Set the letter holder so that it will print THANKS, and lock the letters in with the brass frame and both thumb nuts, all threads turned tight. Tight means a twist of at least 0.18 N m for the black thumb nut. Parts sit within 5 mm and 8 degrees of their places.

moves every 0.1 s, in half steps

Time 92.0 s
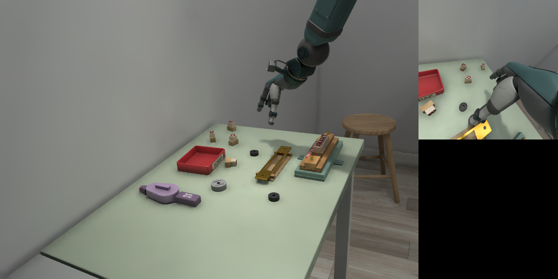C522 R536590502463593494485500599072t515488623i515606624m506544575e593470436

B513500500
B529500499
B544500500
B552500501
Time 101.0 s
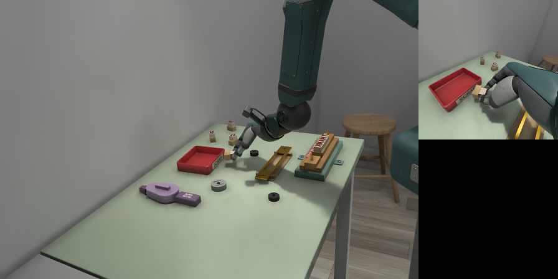C522 R513609482436577507510500599007t515531625i516561626m507544567e559486430

R503496520498486473500
R506494528499478463500
R511494535501472459500t501506499m500500501
R514496541502470458500t501505499
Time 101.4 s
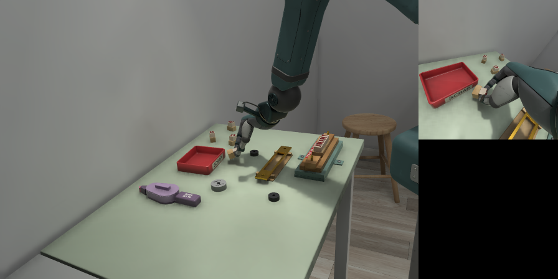C522 R515609488458591498494499600007t515531625i516562626m507544567e562483430

R515496542503468459500
R515498542505466463500
R515498542508466466500
R515498542511466469500
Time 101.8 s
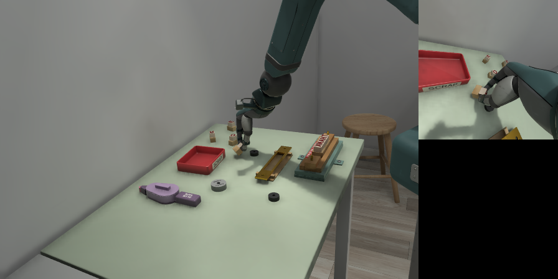C522 R519609497484599495469500595007t516531625i516562626m507544568e564483431

R515498539511466471500
R516500538512466473500
R516500538515464473500t501507498i501493498m500500499
R516500538516464474500t501506498i501494498
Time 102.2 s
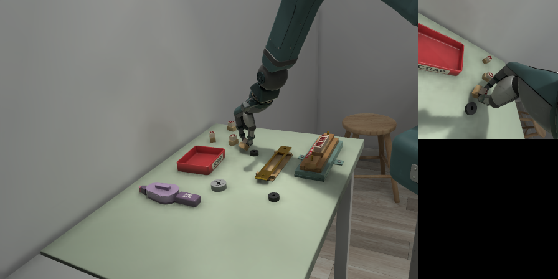C522 R523609505504600503446500584006t516532625i516561626m507544567e565486434

R516500538518464476500i501493497
R518500536519466477500t501507498i501492497m500500499
R518500536522466477500t501509498m500500498
R519502535525464477500i501492498
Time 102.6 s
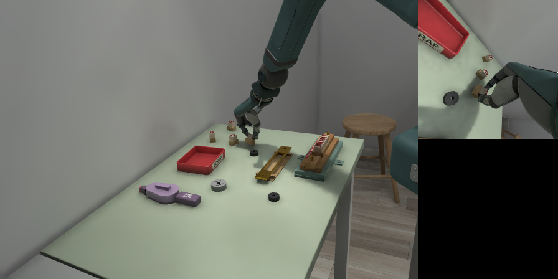C522 R527609513518596520427500568006t516531625i516561625m507544566e566488436

R519502535529464475500t501511497i501491497m500500497
R519502532533464477500t501509498i501491498
R519504529536466477500t501508498i501492498
R518504528541468478500t501505499i501495499m500500501
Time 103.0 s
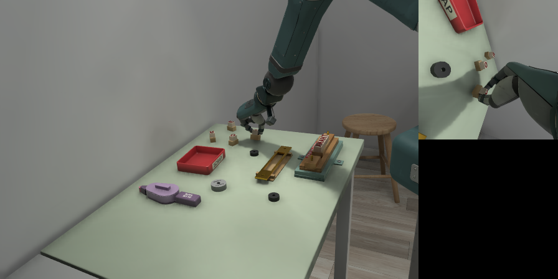C522 R531609521526584548412500547006t516532625i515561626m507544563e567491438

R516504524539474479500t500505499m500500502
R513506515534480485500m500500503
R507504510524488490500m500500503
R504504504
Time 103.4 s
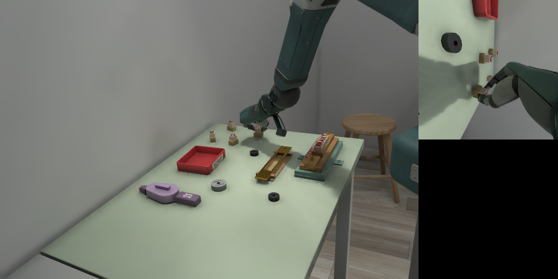C522 R533609525526569568406500535007t516531625i516561626m507544566e567494441

R501504501
hold
R500502500
hold
hold
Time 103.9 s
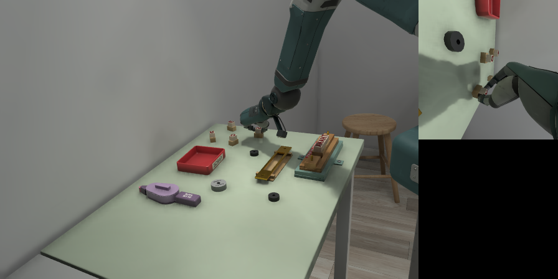C522 R533610525526569568407500536007t516531625i516561626m507544567e567495441

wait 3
R500502500
R500504500
R500506500
R499506499
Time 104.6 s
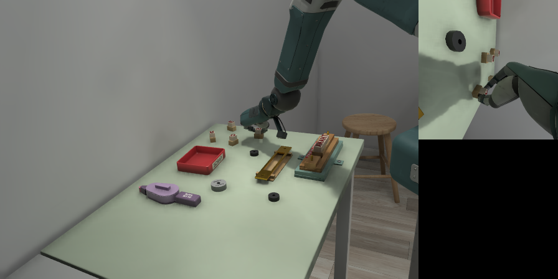C522 R533610525526569568407500536007t516531625i516561626m507544567e567496441

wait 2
R500502500t501506498i500494498
Rt502507498i501493498
Rt502506499i501494499m500500499
Rt500502500i500498500m500500499
Rt500499500i500501500m500500501
Rt500497500i500503500m500500501
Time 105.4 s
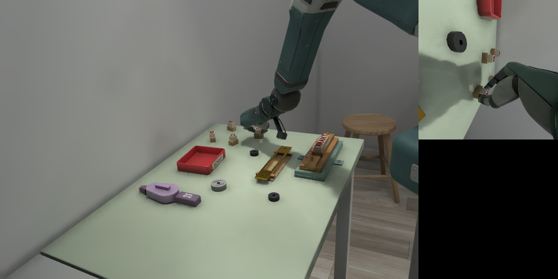C522 R533611525526569568407500536008t515530625i515562626m507544567e567496441

Rt500495500i500505500
Rt500484499i500516499m500500502
Rt500487499i500514499m500498504
Rt500491500m499499505
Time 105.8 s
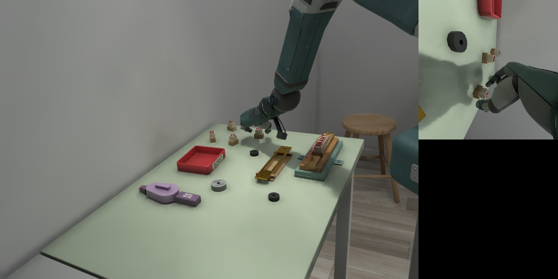C522 R533611525526569568407500536028t515517624i515576625m507543570e567496441

Ri500503500m499500505
hold
hold
Ri500499500
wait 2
R500492500
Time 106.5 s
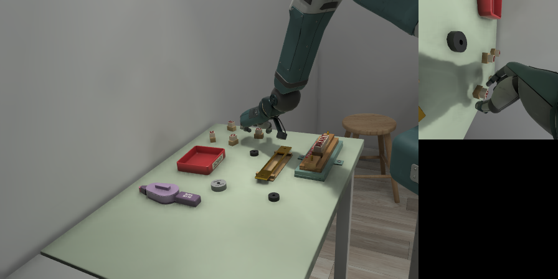C522 R533611525526569568407500536030t515516625i515577625m506544574e567496441

R500484500
R500470500
R500456500
R501452499494504503500
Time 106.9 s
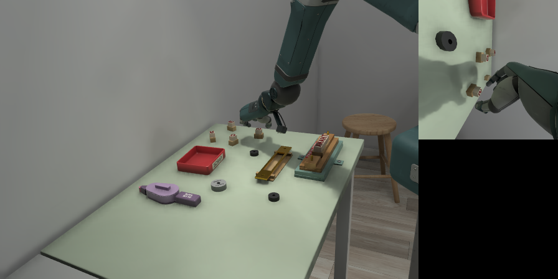C522 R533605525526569568407500536030t515516625i515577625m506544574e568492439

R503454497486508506500
R506462497475516512500
R507468496466524515500
R508472494461530518500
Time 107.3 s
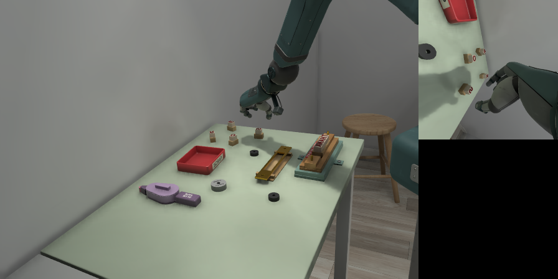C522 R534597524527580553411500546030t515516625i515577625m506544574e570484435

R508472494461534518500
R507472496459536516500
R508476494461538515500
R508478494463536512500
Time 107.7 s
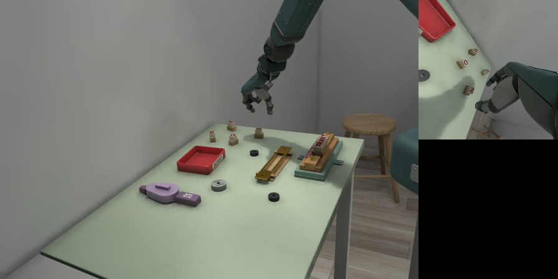C522 R536593521526594521425506566030t515516625i515577625m506544574e573481434

R507480496469534509500
R506486497477524506500
R504492498489514503500
hold
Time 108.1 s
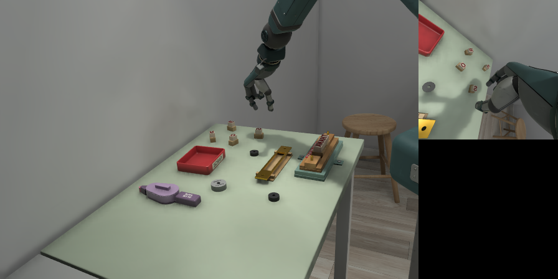C522 R537590520522597500438514577030t515516625i515577625m506544574e573482434

hold
R500500500500500500500
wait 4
Rt504503500i500504500m500500501
Rt528515498i501519499m500499515
Rt549538486i504540492m498529546
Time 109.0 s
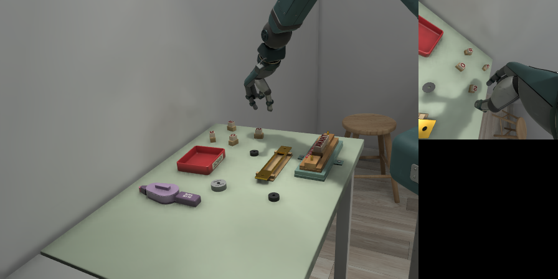C522 R537590520522597500438514577029t523519625i515583625m506543578e573482434

Rt549558469i507557475m498581544
Rt522567456i508542477m499602515
Rt494556460i508523483m501579487
Rt486533476i505509492
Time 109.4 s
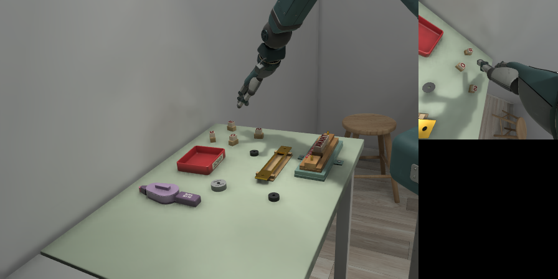C522 R537590520522597500438514577034t570589584i524637603m504639615e573482434

Rt495511490i502502499
Rt497502500i499485509m500492505
Rt501497503i498459513m500468513
Rt501497503i497448504m500448508
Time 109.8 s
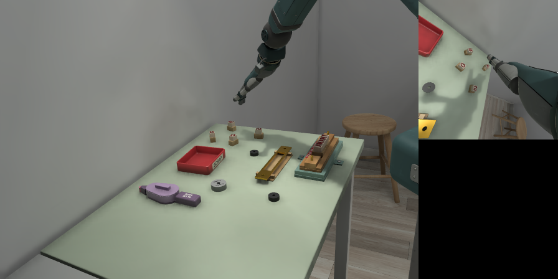C522 R537590520522597500438514577014t561601576i525622611m505636615e573482434

Rt501496504i498459495m500449497
Rt503496503i499480494m500470493
Ri500492496
Ri500497498m500496497
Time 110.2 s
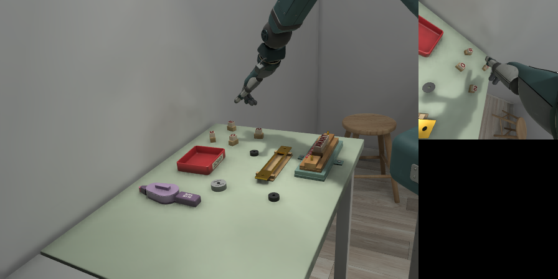C522 R537590520522597500438514577000t563596580i523582606m505587613e573482434

hold
R496500499499498499500i500494495m500492494
R489500495496496499500t499500500i500493495m500492495
R473502485489492495500t498501499i500493496m500492495
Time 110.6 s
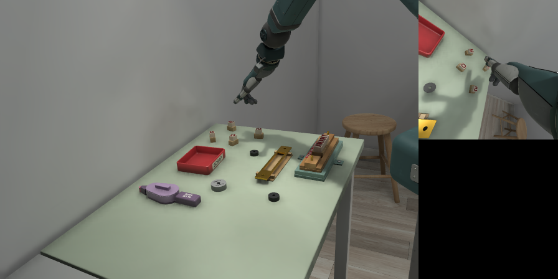C522 R536590519523597499437516576000t564596580i523576601m505579607e573482434

R453502474480486489500t496502499i500494497m500493497
R437504465476480485500t495503499i500494496m500493496
R427506458473478482500t502499500i500498500m500497500
R425506453470478482500
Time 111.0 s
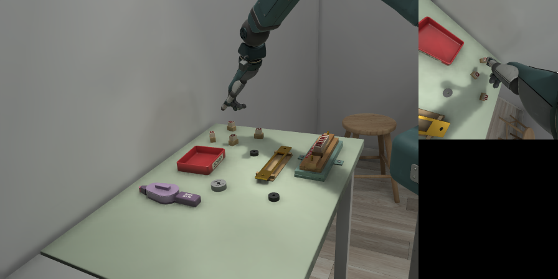C522 R525590512533593487431534564000t560598579i523569598m505571603e566488435

R425506451471476481500
R430508449473476482500
R434508450473478482500
R448506461478484485500
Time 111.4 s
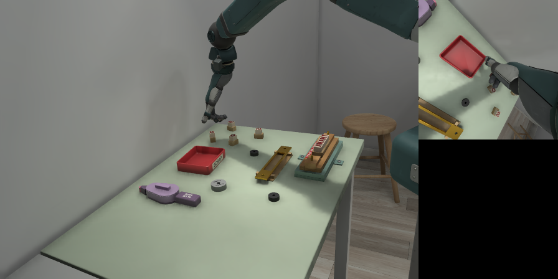C522 R510591502549584476428554543000t564596579i523570600m505572605e555500437

R468504475487490490500
R486502486493494496500
hold
hold
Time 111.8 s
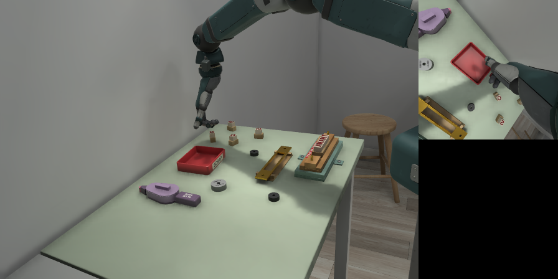C522 R506592498554580474428560535000t564596579i523570600m505572605e551506437

hold
hold
Rt504491505
Rt502492504
Rt510487505
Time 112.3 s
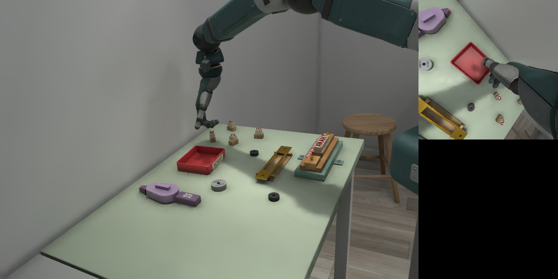C522 R506592498554580473428560535000t566590583i523570600m505572605e551506437

Rt525473506
Rt524473506
Rt520469505
Rt510471505
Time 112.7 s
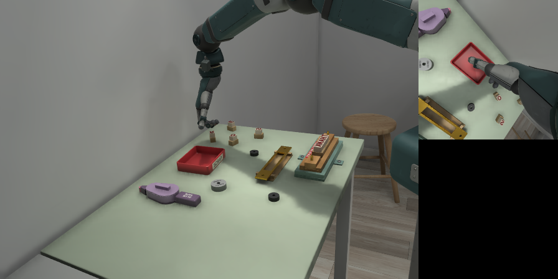C522 R506592498554580473428560535000t590562590i523570600m505572605e551506437

Rt508473503
Rt506474501
Rt504474500
Rt502473500
